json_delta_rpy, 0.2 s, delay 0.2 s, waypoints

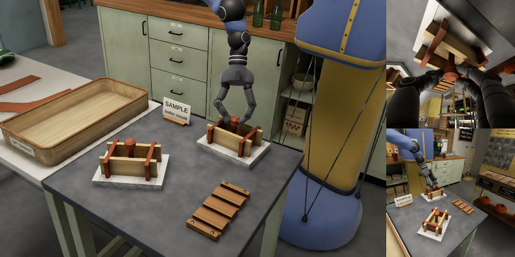R 700 -4 918, 36 37 -86, -71 71 0, 23, tips 0 -24 176, 15 22 178, -15 20 177. Camera 1431 639 1493, -55 -64 -54, -76 64 1

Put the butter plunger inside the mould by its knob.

{"arm": {"position": {"x": -0.2, "y": -0.2, "z": 0.0}, "rotation": {"roll": 0.1, "pitch": -0.2, "yaw": 0.0}, "grip": 0.32, "thumb": {"thumb_x": 0.0, "thumb_y": -11.9, "thumb_z": 0.4}, "index": {"index_x": 0.0, "index_y": 12.5, "index_z": 0.4}, "middle": {"middle_x": 0.0, "middle_y": 14.8, "middle_z": 0.5}}}
